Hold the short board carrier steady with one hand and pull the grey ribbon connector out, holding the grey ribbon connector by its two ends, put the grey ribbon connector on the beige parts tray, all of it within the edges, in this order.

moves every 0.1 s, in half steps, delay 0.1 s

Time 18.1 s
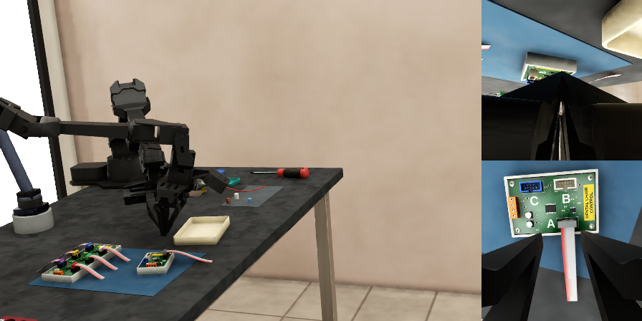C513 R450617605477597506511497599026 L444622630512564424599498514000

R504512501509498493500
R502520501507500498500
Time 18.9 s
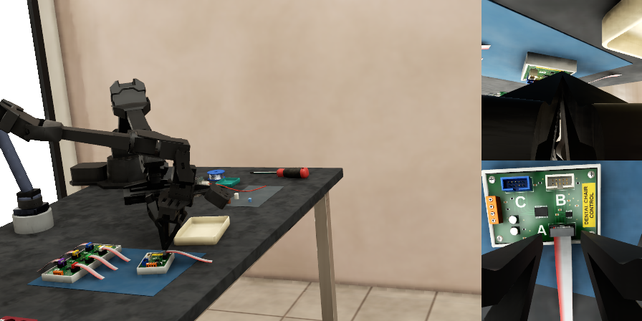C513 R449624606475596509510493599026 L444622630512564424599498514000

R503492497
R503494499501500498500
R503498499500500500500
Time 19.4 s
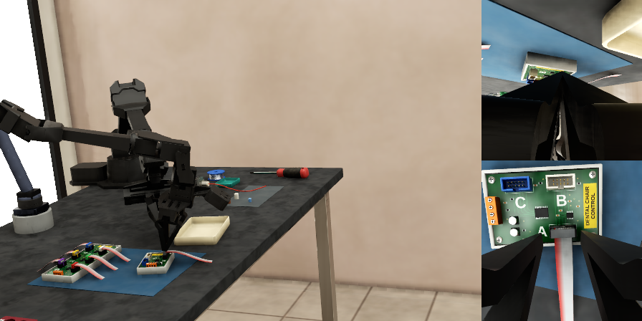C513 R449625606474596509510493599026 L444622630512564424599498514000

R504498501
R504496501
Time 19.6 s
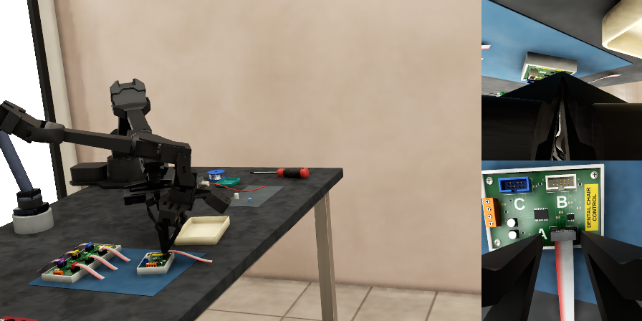C513 R449626606473596509510493599026 L444622630512564424599498514000

R504492500501500498500
hold
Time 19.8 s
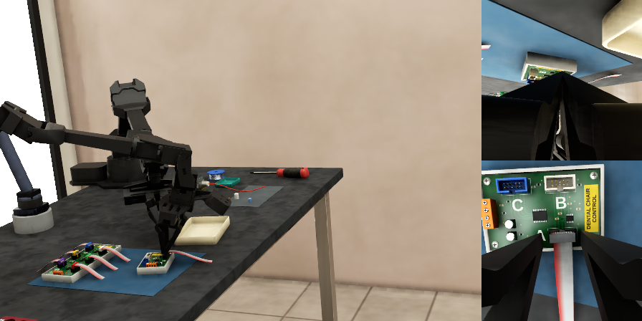C513 R449627606473596509510493599026 L444622630512564424599498514000

hold
hold
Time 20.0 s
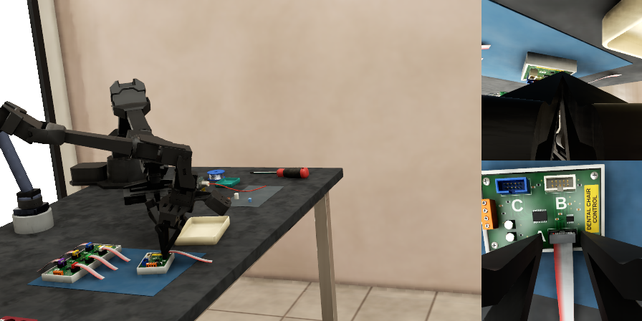C513 R448627606473596509510493599026 L444622630512564424599498514000

R506488500501500496482
hold
hold
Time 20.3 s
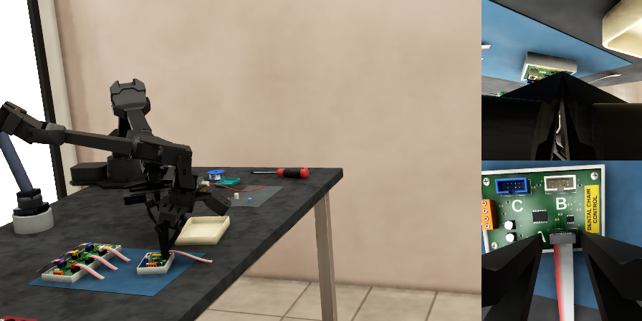C513 R448627606473596509510493599018 L444622630512564424599498514000

hold
hold
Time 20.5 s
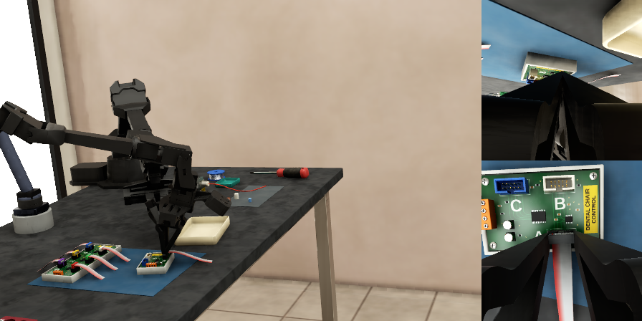C513 R448627606473596509510493599016 L444622630512564424599498514000

R508488507
R507486516
R507486526
R506486534
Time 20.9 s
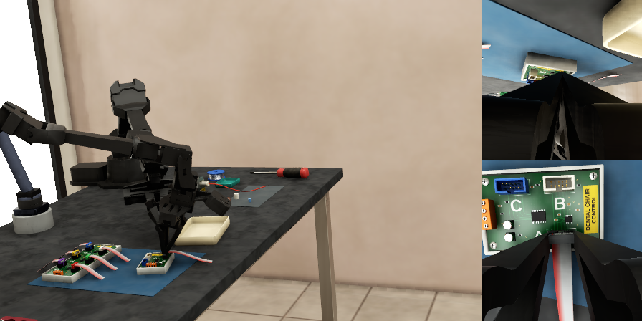C513 R448627606472596509511493599016 L444622630512564424599498514000

R507486543
R506486545501498496500
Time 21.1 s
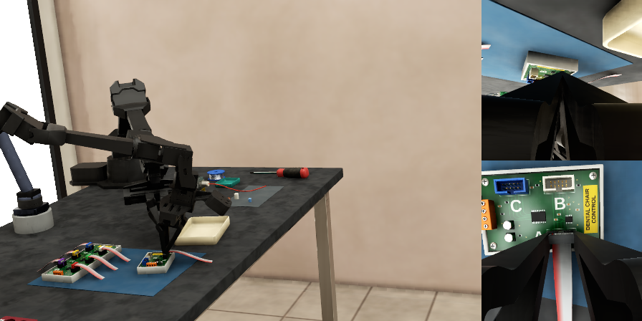C513 R449627608473596509511494599016 L444622630512564424599498514000

R506486539
R505486530
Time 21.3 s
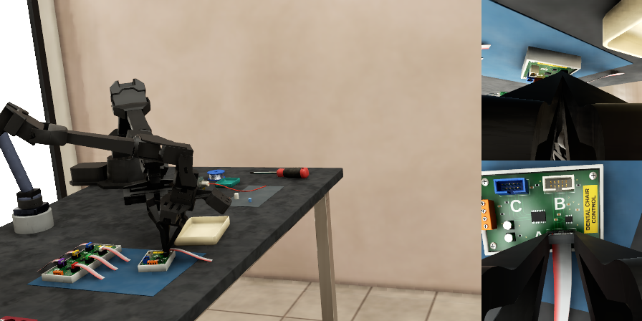C513 R449627611472596509511494599016 L444622630512564424599498514000

R507486520
hold
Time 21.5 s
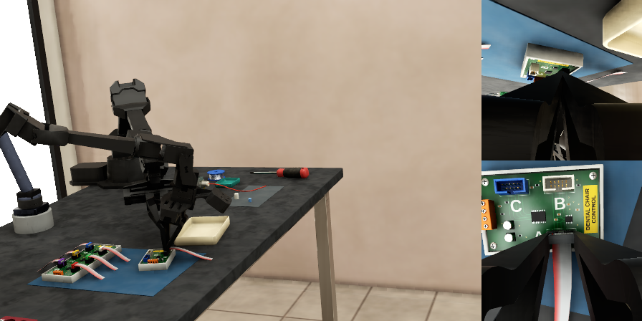C513 R449627611472596509511494599016 L444622630512564424599498514000

hold
R508486518 L498466478488500497500
R506486522 L499464465484498498500
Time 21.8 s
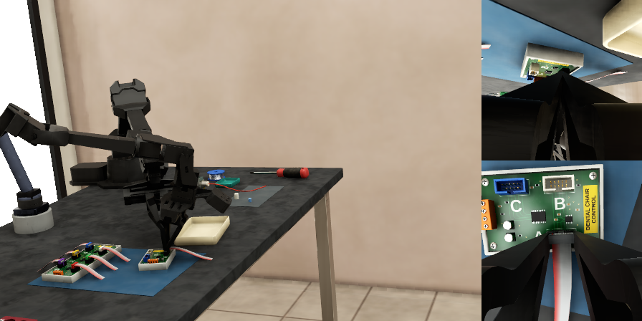C513 R449627611472596509511494599016 L444622630512564424599498514000

R508486524 L496462451480496496500
R506488524 L494462440478496496500
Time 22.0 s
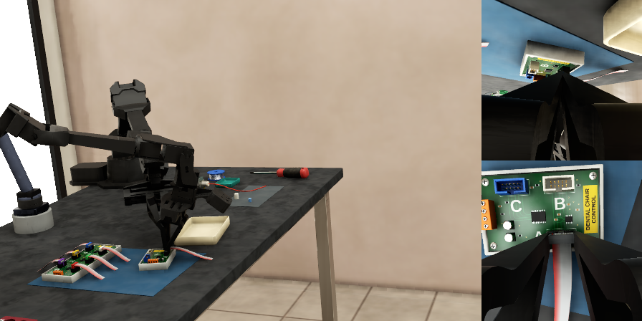C513 R449627612472596509511494599016 L444622628513562423599498515000

L491464434477496493500
L492468432475498492500
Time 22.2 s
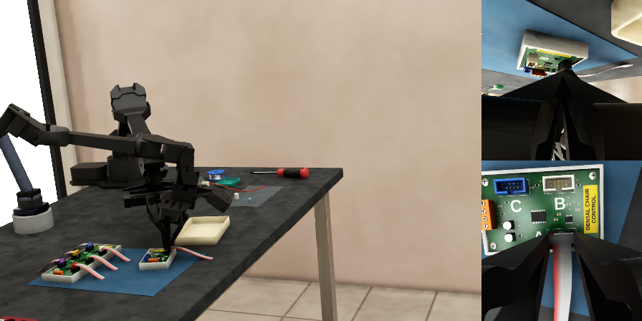C513 R449627613472596509511494599016 L444622624515559420599499517000

L493476441477498493500
L495486453481498495500
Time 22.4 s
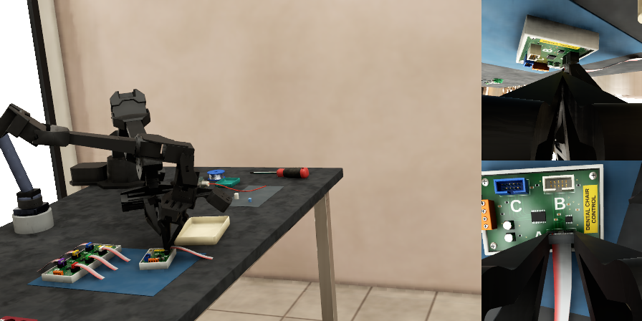C513 R449627613472596509511494599016 L444623619516555418598498518000

L499498470
L502508484493498497500
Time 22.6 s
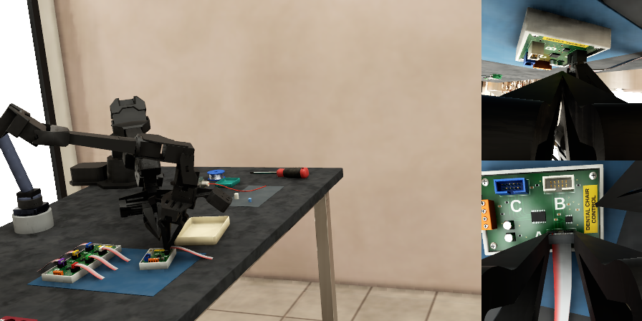C513 R449627613472596509511494599016 L443625617517552416598498519000

L501510492
L500506494496500499500
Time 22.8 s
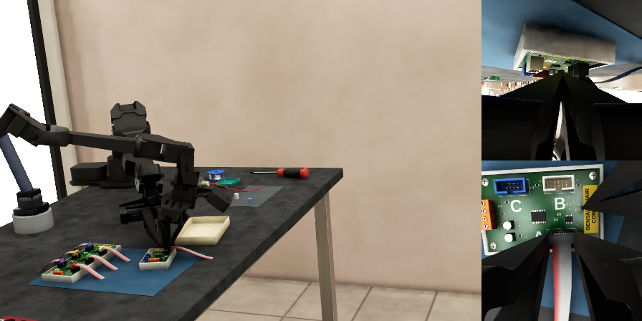C513 R449627613472596509511494599016 L444628616518552417598497519000

L498504495498500499500
L496510499502500501500
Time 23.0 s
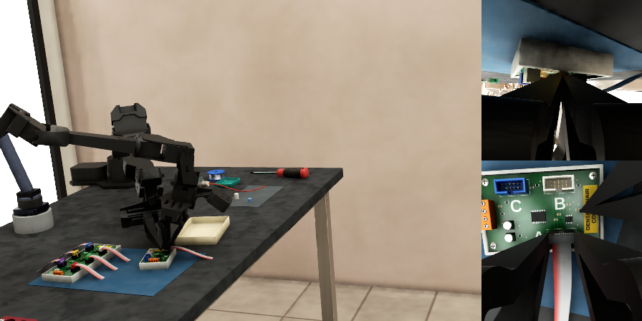C513 R449627613472596509511494599016 L444629616518551416598497520000

L496512500
L496512500
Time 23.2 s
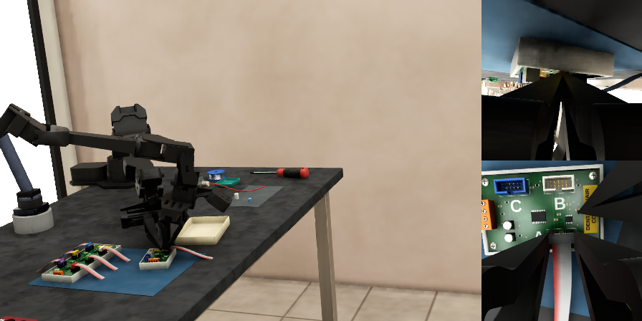C513 R449627613472596509511494599016 L444629616519551416598497520000

hold
hold
L496538509509502504500
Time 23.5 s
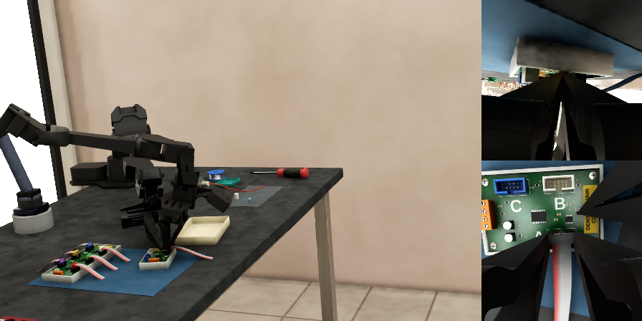C513 R449627613472596509511494599016 L444629615519551416598497520000

L495566517517502505500
L494596528525502508500
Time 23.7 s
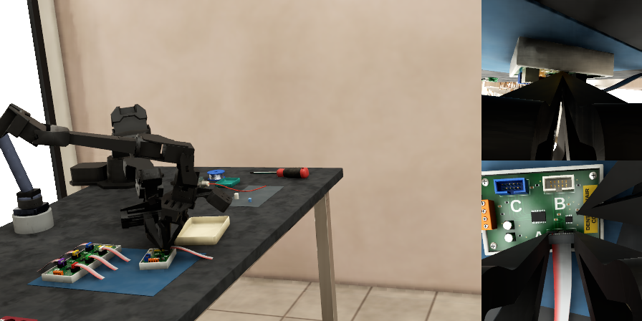C513 R449627613472596509511494599016 L444629615518551416598497520000

L494624538531500508500
L490648548535500509500
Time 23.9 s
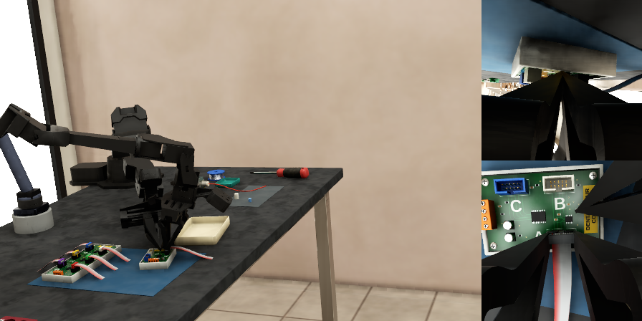C513 R449627613472596509511494599016 L444629615518552416598498519000

L488664553539500509500
L487668555
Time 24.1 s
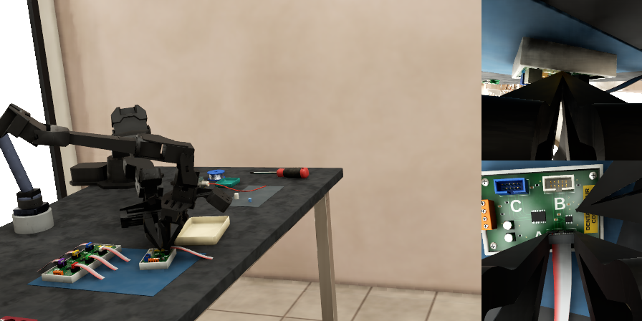C513 R449627613472596509511494599016 L444629616518552417598498519000

hold
hold
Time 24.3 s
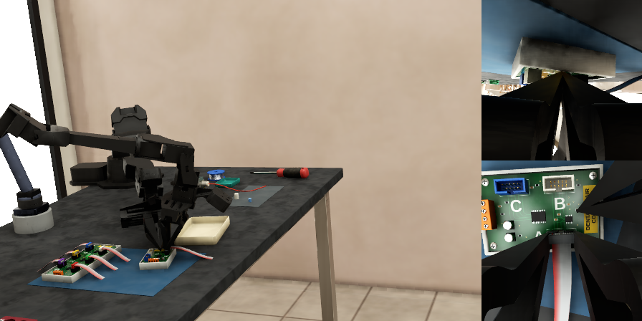C513 R449627613472596509511494599016 L444629616518553417598498520000

R510466513503500493500
R514448508503500488500
R514440508
R516434508505500487500
R516430508
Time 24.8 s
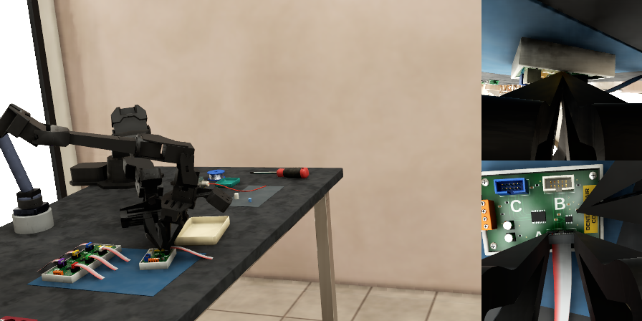C513 R449627613472596509511494599016 L444629616518552417598498520000

R516428508
R515424510506502485500
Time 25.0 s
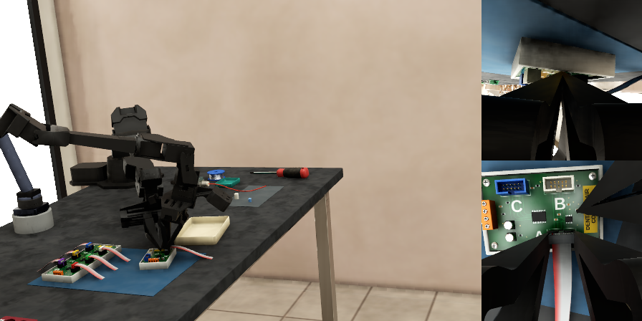C513 R449626613472596509511494599016 L444629616518552417598498520000

R515422510
R513430510
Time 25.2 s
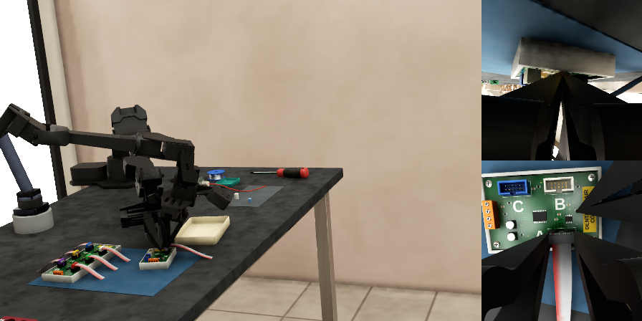C513 R449624613473596509511493599016 L444629616518553417598498520000

R511440504
R514436497502500490500
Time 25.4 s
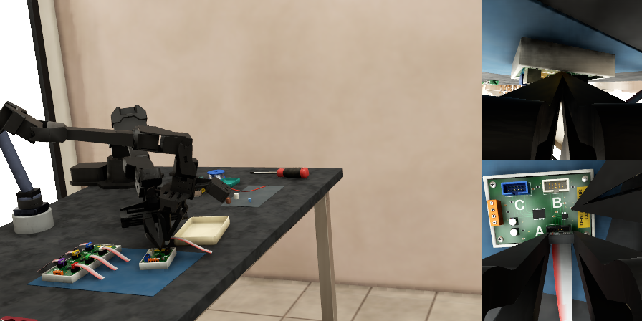C513 R449622613474596510512493599016 L444629616518553417598498520000

R520430488501500492500
R522430483498502493500
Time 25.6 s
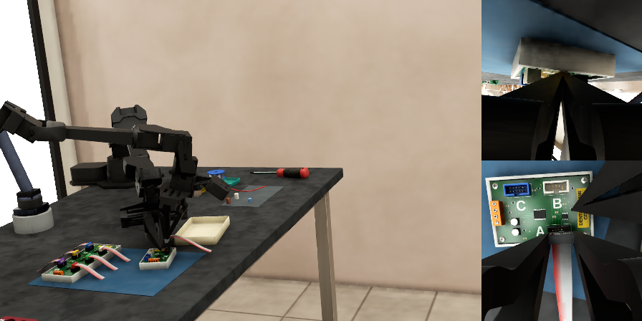C513 R449620613474596510511493599016 L444629616518553417598498520000

R521436478
R516452481
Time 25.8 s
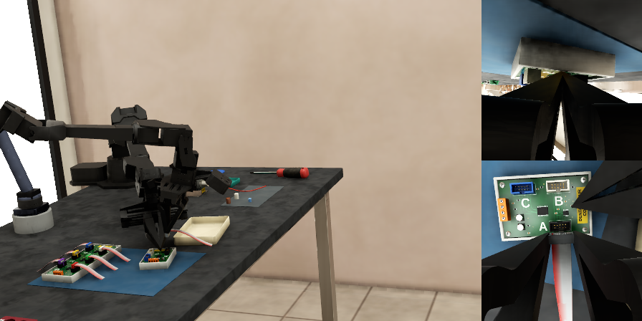C513 R450616612474596509511493599016 L444629616518553417598498520000

hold
hold
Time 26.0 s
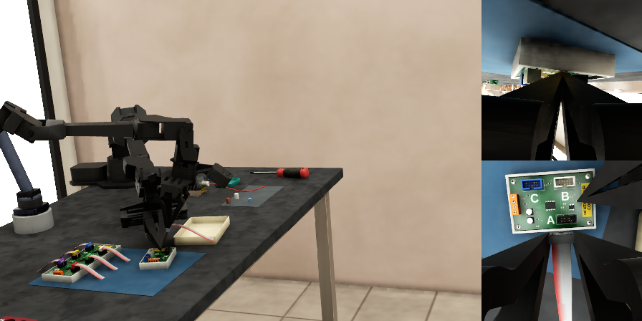C513 R451614610474596509512494599016 L444629616518553417598498520000

R509476499
R509476499502498494500 L487662551
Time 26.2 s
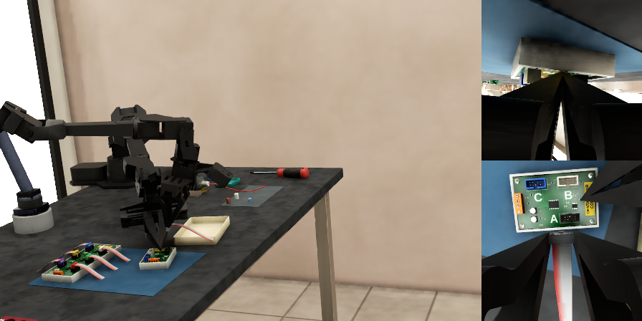C513 R451614610474596509512494599016 L444629616518553417598498520000

R511474504502492494500 L490622537528500506500
R512472509503480493500 L496576520516500504500
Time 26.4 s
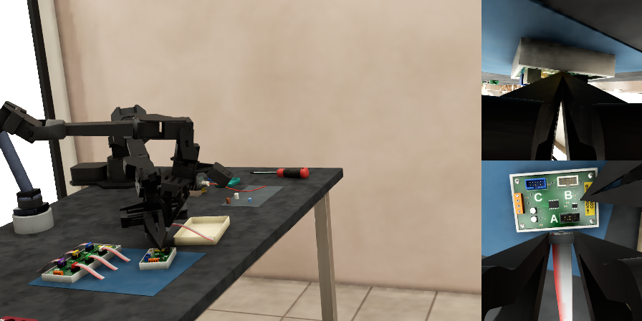C513 R451613610474596509511494599016 L444629616518553417598498520000

R516466515504470491500 L500532506504500501500
R518458524505460487500 L504486495496500500500
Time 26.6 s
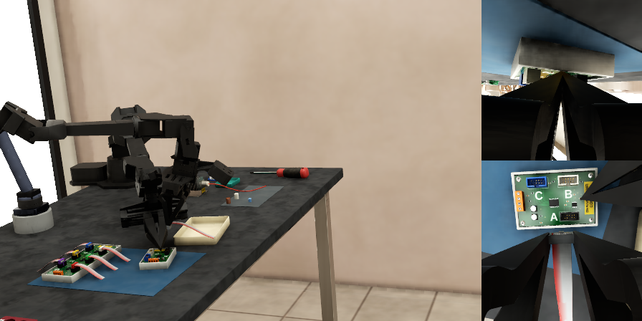C513 R452613610474596508506493600016 L444629616518553417598498520000

R522454532508454486500 L503448499492498499500
R525456535508452486500 L505412509492496499500
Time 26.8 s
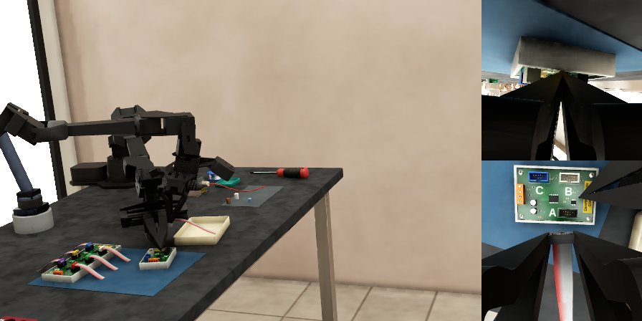C513 R453611612475597507495492600016 L444629615518552416598498520000

R525460540508452486500 L510388530490494498500
R524466542508454486500 L515368549488494497500
